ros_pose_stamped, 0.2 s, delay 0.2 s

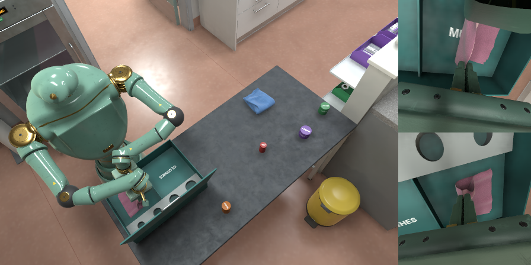R 469 -15 82, -6 -21 -97, 1 -98 21, 2. L 362 -17 81, 7 -21 -97, 0 -98 21, 3. Base. Camera 1035 23 1398, -44 26 -86, 62 78 -8
right_pose: {position: {x: 0.4692, y: -0.0147, z: 0.0819}, orientation: {x: 0.994, y: 0.004, z: -0.029, w: 0.108}}
right_gripper: {position: 0.0018}
left_pose: {position: {x: 0.3615, y: -0.0172, z: 0.0812}, orientation: {x: 0.994, y: 0.003, z: 0.037, w: 0.106}}
left_gripper: {position: 0.0032}
base: {forward: 0.0000, left: 0.0000, turn_left: 0.000}

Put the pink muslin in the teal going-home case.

right_pose: {position: {x: 0.4699, y: 0.0045, z: 0.0640}, orientation: {x: 0.991, y: 0.002, z: -0.027, w: 0.133}}
right_gripper: {position: 0.0012}
left_pose: {position: {x: 0.3626, y: 0.0022, z: 0.0630}, orientation: {x: 0.990, y: 0.003, z: 0.038, w: 0.132}}
left_gripper: {position: 0.0045}
base: {forward: 0.0000, left: -0.0001, turn_left: 0.000}
